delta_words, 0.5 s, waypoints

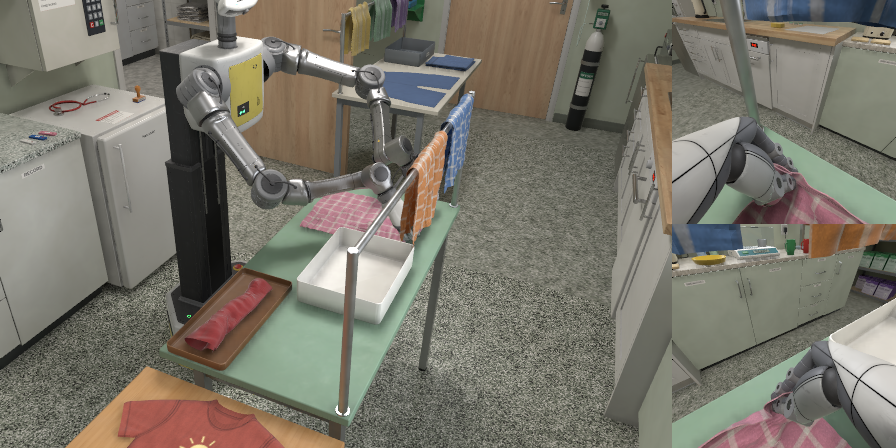R 293 984 1605, 45 84 30, 27 19 -94, 0, tips 18 46 134, 25 56 136, 5 49 134, -12 52 131. L 373 983 1790, 10 84 -54, -87 -19 -46, 0, tips 18 -44 134, 26 -54 136, 7 -53 137, -12 -51 131. Base. Camera 1847, 2 51 86, 100 -4 0

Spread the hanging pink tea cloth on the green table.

R right 4 near 2 cw 1t503527486i496480492m500494496r500501500 L right 4 down 2 near 1 ccw 1t503473487i494517492m499511494r500499500 B500500500
